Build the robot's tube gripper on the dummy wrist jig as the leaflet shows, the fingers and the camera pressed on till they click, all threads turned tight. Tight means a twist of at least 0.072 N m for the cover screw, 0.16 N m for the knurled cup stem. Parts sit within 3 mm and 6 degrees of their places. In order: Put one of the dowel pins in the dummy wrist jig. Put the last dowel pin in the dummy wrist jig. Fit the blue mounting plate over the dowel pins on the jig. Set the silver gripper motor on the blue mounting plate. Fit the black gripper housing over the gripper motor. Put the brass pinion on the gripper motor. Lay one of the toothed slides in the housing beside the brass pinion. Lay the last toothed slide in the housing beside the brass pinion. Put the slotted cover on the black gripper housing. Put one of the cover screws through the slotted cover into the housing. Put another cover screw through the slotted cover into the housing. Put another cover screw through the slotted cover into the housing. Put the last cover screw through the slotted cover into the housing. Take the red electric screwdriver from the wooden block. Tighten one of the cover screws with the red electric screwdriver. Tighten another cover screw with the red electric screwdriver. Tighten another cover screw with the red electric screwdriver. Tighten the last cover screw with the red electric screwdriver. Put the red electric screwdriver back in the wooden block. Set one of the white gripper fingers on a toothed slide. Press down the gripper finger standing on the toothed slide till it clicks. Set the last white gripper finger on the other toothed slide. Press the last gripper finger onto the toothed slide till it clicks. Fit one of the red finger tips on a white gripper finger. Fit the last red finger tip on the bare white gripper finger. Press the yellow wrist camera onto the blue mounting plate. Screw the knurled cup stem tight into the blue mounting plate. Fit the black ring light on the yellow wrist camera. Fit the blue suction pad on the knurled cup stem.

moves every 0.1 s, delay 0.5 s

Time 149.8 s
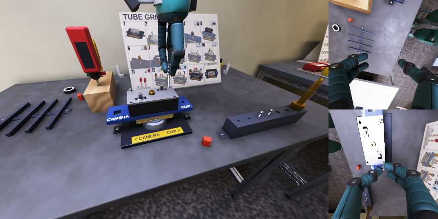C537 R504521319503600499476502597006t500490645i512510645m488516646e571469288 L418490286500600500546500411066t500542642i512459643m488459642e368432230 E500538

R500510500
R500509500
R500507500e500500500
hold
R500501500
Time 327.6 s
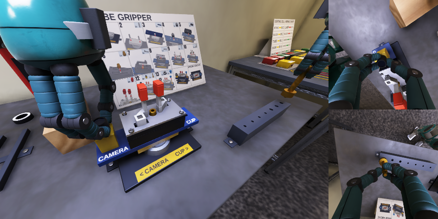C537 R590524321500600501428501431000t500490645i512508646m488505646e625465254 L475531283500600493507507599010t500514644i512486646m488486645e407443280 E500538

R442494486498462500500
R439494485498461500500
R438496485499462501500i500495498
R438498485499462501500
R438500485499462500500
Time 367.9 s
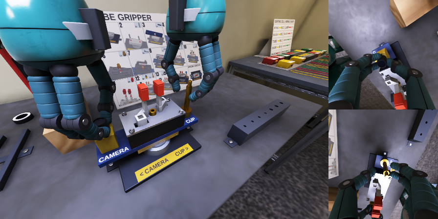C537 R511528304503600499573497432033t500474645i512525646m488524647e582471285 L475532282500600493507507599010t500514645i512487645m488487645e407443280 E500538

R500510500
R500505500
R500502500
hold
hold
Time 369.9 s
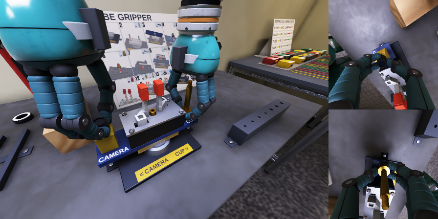C537 R512540303500600499567500426018t500482645i512517646m488516646e584479283 L475531282500600493507507599010t500514645i512487645m488487645e407443280 E500538

R500499500500517500500
R500499500500509500500
R500499501500503500500t500521490i500482493m500485494
Rt500523489i500480492m500483493
Rt500524488i500479491m500482493
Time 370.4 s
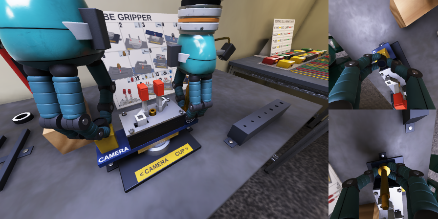C537 R512540303500600500532500405017t500483645i512517646m488516646e585480283 L475532282500600493507507599010t500514645i512487645m488487645e407443280 E500538

Rt500518492i500484494m500486495
Rt500506498i500494499m500495499
Rt500499500i500501500m500501500
R499500501500500499500t500498500i500502500m500502500
R499500500500499500500t500497500i500503500m500503500 Lt500474486i500523488
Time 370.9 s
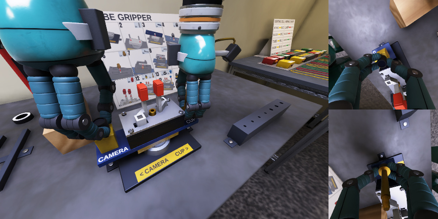C537 R512540303499600499522500402017t500483645i512517646m488517646e585481283 L475532282500600493507507599010t500514645i512487645m488487645e407443280 E500538

R499499500500496500500t500496500i500503500m500504500
R499499499500492500500t500495500i500504499m500506499
R499500499500485499500t500495500i500504499m500506499
R500501500500478500500i500503500m500506500
R500500500500475500500i500501501m500502501
R500500499500475500500m500499501e500494501
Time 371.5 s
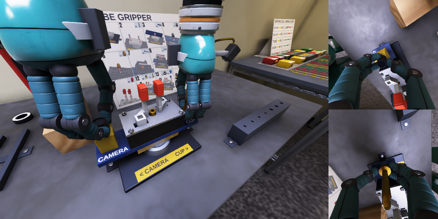C537 R512540303499600500524500403023t500480645i512521647m488519646e585481282 L475532282500600493507507599010t500514645i512487645m488487645e407443279 E500538

R500500499500478500500
R500500500500482500500
R500500500500490500500
hold
hold
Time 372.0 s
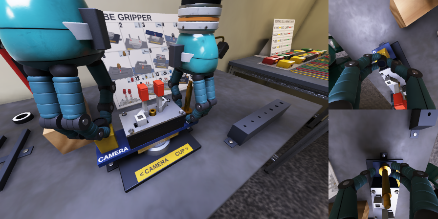C537 R512540303500600500557500418034t500475645i512525647m488526646e584480283 L475532282500600493507507599010t500514645i512487645m488487645e407443280 E500538

Rt500503501i500495500m500496500
Rt500504501i500494500m500495500
Rt500504500i500494499m500495500
Rt500506500i500494500m500495500
R500500500500501500500t500502499i500498499m500499499
Rt500508497i500493498m500494498
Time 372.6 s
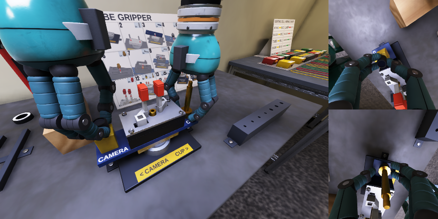C537 R512540303500600500573500432033t500475645i512525647m488524647e584478283 L475532282500600493507507599010t500514645i512487645m488487645e407443280 E500538

R499500501500501500500t500517493i500486495m500487495
R499500501500503500500t500525488i500479491m500480492
R500499500500507500500t500527486i500477490m500478491
R500499500500511500500t500522490i500480492m500481493
R500499501500516500500t500518493i500483494m500485495
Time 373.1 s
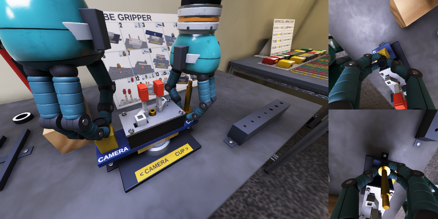C537 R512540303500600500573500431021t500481646i512519647m488519647e584478283 L475532282500600493507507599010t500514645i512487645m488487645e407443280 E500538

R500499501501521500500t500520491i500482493m500483494
R500499500501524500500t500522490i500480492m500481493
R500500500500524500500t500523488i500479491m500479492
R500500500500521500500t500522489i500480492m500480492
R499499500500517500500i500481492m500481492
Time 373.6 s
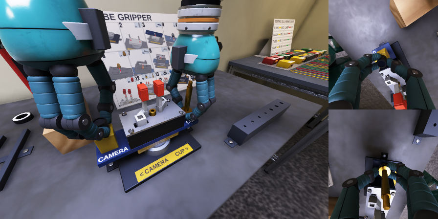C537 R512540303500600499565500424017t500483644i512517646m488517646e584479283 L475532282500600493507507599010t500514645i512487645m488487645e407443280 E500538

R499499500500510500500t500521490m500482493
Rt500520491i500482493
Ri500483493
Rm500482493
hold
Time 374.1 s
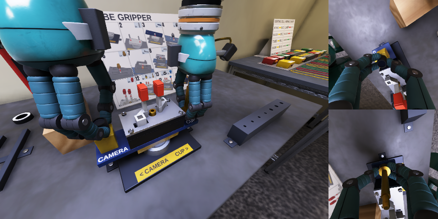C537 R512540303500600500529500404017t500483645i512517646m488518646e585480283 L475532282500600493507507599010t500514645i512487645m488487645e407443280 E500538

Rt500510496i500491497m500491497
Rt500499500i500499500m500499500
R498500501500500500500t500498500i500501500m500501500
R498500501500499500500t500498500i500503500m500502500
R499500500500497500500t500497500i500504500m500504500
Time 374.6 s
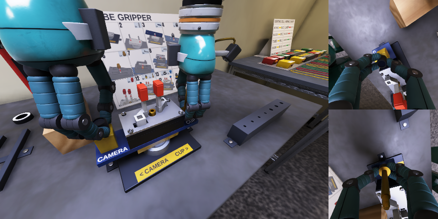C537 R512540303500600500522500402017t500483645i512516646m488518646e585480283 L475532282500600493507507599010t500514645i512487645m488487645e407443280 E500538

R499500500500495500500t500495500i500506500m500505500
R499500500500489500500i500506500m500506500
R499500499500480500500t500496501i500504500m500506500
R500500499500476500500i500501500m500502500
R500500500500475500500m500499500
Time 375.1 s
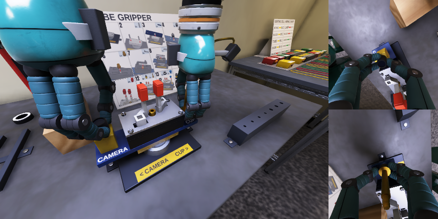C537 R512540303500600500523500403022t500481645i512519647m488520647e585480283 L475532282500600493507507599010t500514645i512487645m488487645e407443280 E500538

R500500500500476500500t500499500
R500500500500479500500
R500500500500486500500
R500500500500494500500
hold
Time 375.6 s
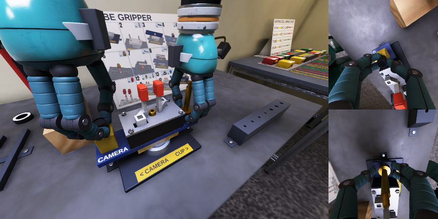C537 R512540303500600500552500415033t500475646i512525647m488526647e584479283 L475532282500600493507507599010t500514645i512487645m488487645e407443280 E500538

hold
Rt500505500i500494500m500495500
hold
Rt500505500i500494500m500495500
Rt500505500i500495500m500495500
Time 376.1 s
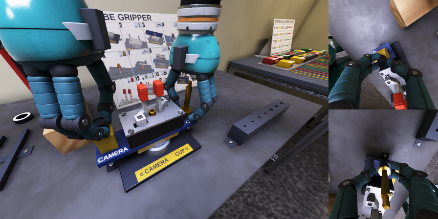C537 R512540303500600500573500432033t500474646i512524647m488525647e584479283 L475532282500600493507507599010t500514645i512487645m488487645e407443280 E500538

R500500500500501500500t500501500i500499500m500499500
Rt500508497i500493497m500494498
R500500500500501500500t500517492i500486494m500487495
R500500500500503500500t500523489i500481492m500482493
R500500501500507500500t500524488i500481492m500481492
R500499501500511500500t500525487i500479491m500480491
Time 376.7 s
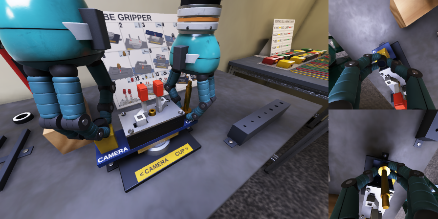C537 R512540303500600500573500431021t500481646i512519647m488519647e584479283 L475532282500600493507507599010t500514645i512487645m488487645e407443280 E500538

R500499500500516500500
R500499501500522500500
R500499501500524500500i500480491
R499499500500524500500e500499500
R499499500500522500500i500481492m500478491
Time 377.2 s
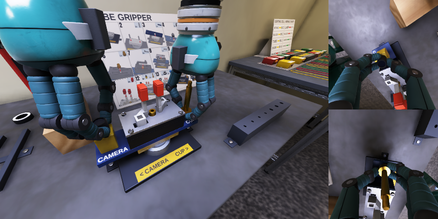C537 R512540303500600500567500426017t500483644i512516646m488518646e584479283 L475532282500600493507507599010t500514645i512487645m488487645e407443280 E500538

R498499500501518500500t500525487m500476490
R498499499500510501500m500475489
R497499499500503501500t500526487m500474489
Rt500525487
Ri500484493
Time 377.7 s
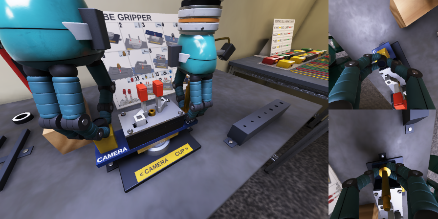C537 R512540303500600499533499406016t500484644i512515646m488519646e584480283 L475532282500600493507507599010t500514645i512487645m488487645e407443279 E500538

Rt500519492i500488495m500480493
Rt500507497i500496498m500493498
Rt500499500i500501500m500501500
R497499499500499500500t500498500i500502500m500502500
R497499499500498500500t500497500i500503500m500503500 L500501500500500499500
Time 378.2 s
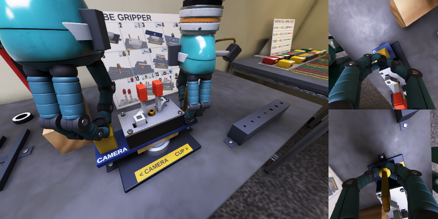C537 R513540303500600500521500402015t500484644i512513645m488519646e585480283 L475532282500600493507507599010t500514645i512487645m488487645e407443279 E500538

R497500499500496501500t500497500i500503500m500504500
R498500499500492501500t500494500i500508500m500505500
R499501500500484500500t500495501i500509500m500505500
R499501500500477500500i500508500m500502500
R499500500500475500500i500503500m500499500
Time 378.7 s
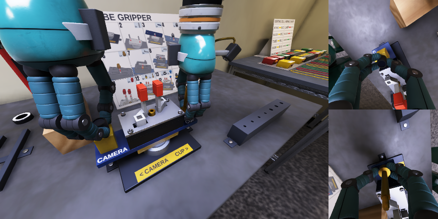C537 R513540303500600500522500402020t500481644i512516646m488522647e585480283 L475532282500600493507507599010t500514645i512487645m488487645e407443280 E500538

R500500500500475500500m500498500
R500500500500477500500t500499500i500499500
R500500500500482500500
R500500500500490500500
hold
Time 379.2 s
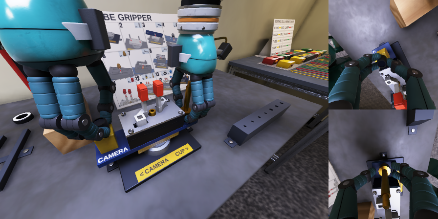C537 R512540303499600500548500412034t500475645i512526646m488527647e585479283 L475532282501600493508507599010t500514645i512487645m488487645e407443279 E500538

Li500522489
hold
Rt500503500i500497500m500496500
Rt500504500i500490500m500495500
Rt500504500m500495500
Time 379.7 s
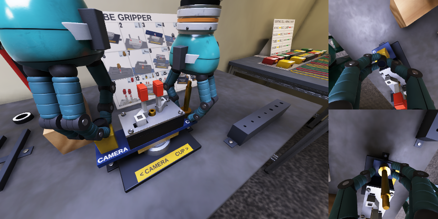C537 R512540303500600500573500432034t500474645i512525646m488525647e584478283 L475532282501600493508507599010t500514645i512487645m488487645e407443279 E500538

Rt500504500i500496500m500495500
Rt500504500i500501500m500495500
R500500500500501500500t500504500
Rt500504499i500496499m500496499
R500500500500501500500t500514494i500487496m500488495
R500500500500503500500t500522489i500480493m500481492
R500500500500507500500i500482493m500481492
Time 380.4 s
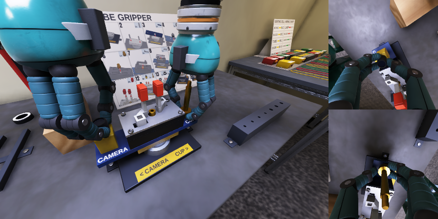C537 R512540303500600500573500432023t500479645i512519647m488520647e584478283 L475532282501600493508507599010t500514645i512487645m488487645e407443279 E500538

R500499500500511500500t500519492i500485495m500483494
R500499501500516500500t500520491i500484494m500483493
R500499501500521500500t500523489i500482493m500480492
R500499501500524500500t500525488i500480492m500478491
R499500500500524500500t500526487m500476490
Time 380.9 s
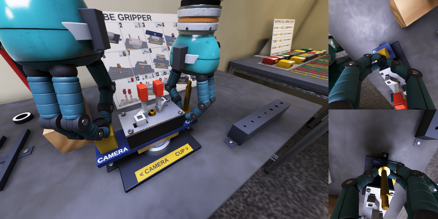C537 R512540303500600500570500429017t500482644i512516646m488517646e584478283 L475532282501600493508507599010t500514645i512487645m488487645e407443279 E500538

R498500500500521500500t500525488i500483493m500476490
R497499499500518501500t500523489i500486494m500476490
R497499499500511501500t500521490i500488495m500477491
Rt500520491i500490495m500478491
Rt500518492i500492496
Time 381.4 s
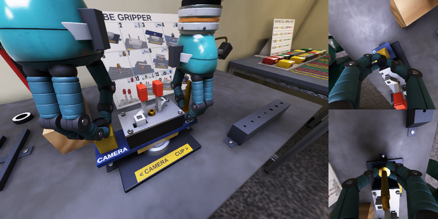C537 R512540303500600500541500409016t500483644i512513646m488519647e584479283 L475532282500600493508507599010t500514645i512487645m488487645e407443279 E500538

Rm500479491
Rt500513494i500494497m500484494
Rt500505498i500498499m500494498
R496499499500499500500t500499500i500501500m500501500
Rt500498500i500502500m500502500
R496500499500498501500t500497500i500503500m500503500
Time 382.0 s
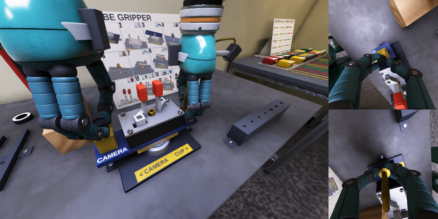C537 R513540303500600499521499402015t500483644i512511645m488520647e585480282 L475532282500600493507507599010t500514645i512487645m488487645e407443279 E500538

R496500499500496501500t500496500i500504500m500503500
R496499498500492501500t500494501i500511501m500504500
R497499499500484500500i500512501m500502500
R499500500500478500500i500511500
R500501500500475500500i500504500m500499500
R500501500500475500500i500499500
R500500500500478500500t500499500
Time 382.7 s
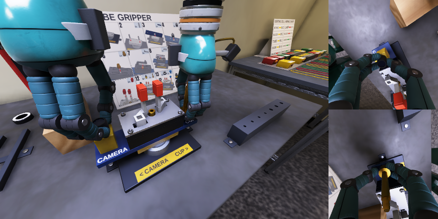C537 R513540303500600499524500403022t500480644i512515646m488523647e585480283 L475532282500600493508507599010t500514645i512487645m488487645e407443279 E500538

R500500500500482500500
R500500500500489500500
hold
hold
Rt500504500i500496500m500495500
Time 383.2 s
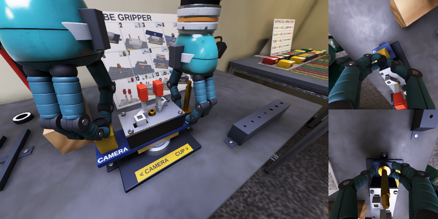C537 R512540303500600500560500420033t500475645i512526646m488525647e584479283 L475532282501600493508507599010t500514645i512487645m488487645e407443279 E500538

Ri500495500m500494500
R500500500500501500500t500504500i500495500m500494500
Rt500504500i500495500m500494499
Rt500504500i500495500m500499499
Rt500504500
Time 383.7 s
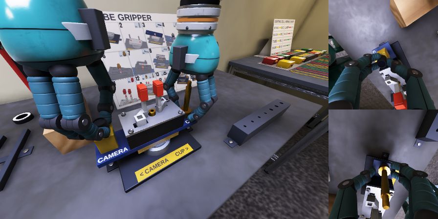C537 R512540303500600500573500432033t500474645i512524647m488524647e584479283 L475532282501600493508507599010t500514645i512487645m488487645e407443279 E500538

R500500500500502500500t500507498i500494498m500493498
R500500500500503500500t500516493i500487495m500485495
R500500500500506500500t500519491i500484493m500482493
R500500501500511500500t500517492i500486494m500485494e500497500
R500500501500517500500t500519492i500485494m500483494
